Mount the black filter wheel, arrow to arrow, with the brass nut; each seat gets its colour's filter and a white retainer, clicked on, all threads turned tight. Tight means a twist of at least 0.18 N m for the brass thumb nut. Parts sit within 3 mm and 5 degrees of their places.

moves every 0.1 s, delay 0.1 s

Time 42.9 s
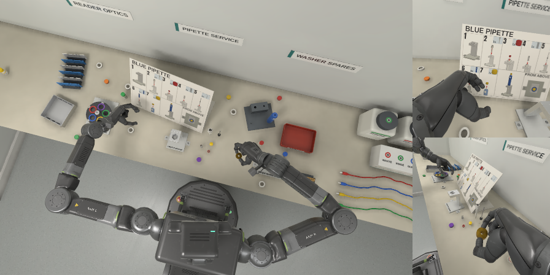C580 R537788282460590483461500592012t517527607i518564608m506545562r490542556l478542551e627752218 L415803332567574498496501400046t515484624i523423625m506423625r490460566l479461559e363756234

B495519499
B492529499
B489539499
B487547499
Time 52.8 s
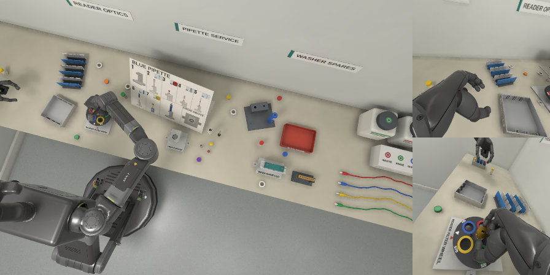C580 R359822342487597478412500548022t517521606i517573607m506543574r490540565l478540558e438770285 L265803362567574496493501400046t515484624i523423625m506423625r490460566l479461559e210756265

R500499499504480498500
R500499499505479498500l501499501
R500499499505479499500
R500499499505479499500e484496508
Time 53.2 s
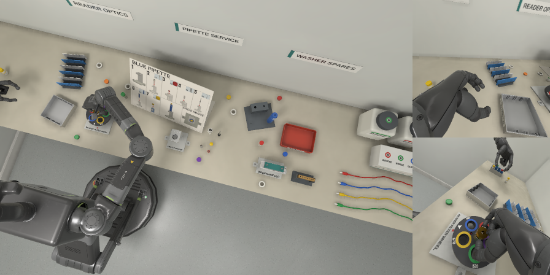C580 R360822343495598481403500522022t517522606i517573607m506543574r490540566l478539559e432771287 L265803362567574496493501400046t515484624i523423625m506423625r490460566l479461559e210756265

R500499499505480500500
R501498499506480500500
R501499498505480501500
R500499499505479501500
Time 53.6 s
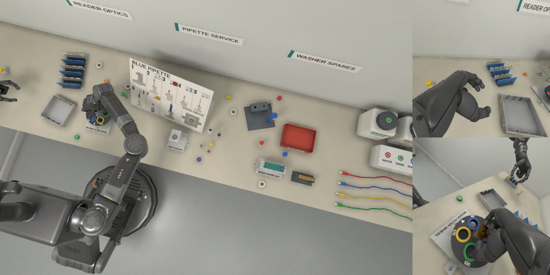C580 R360822343500599487400499495021t517522606i517573607m506543574r490540566l479539560e427771290 L265803362567574496493501400046t515484624i523423625m506423625r490460566l479461559e210756265

R500499499505479501500
R500499499505479501500
R500499498505480501500
R500499498504481502500
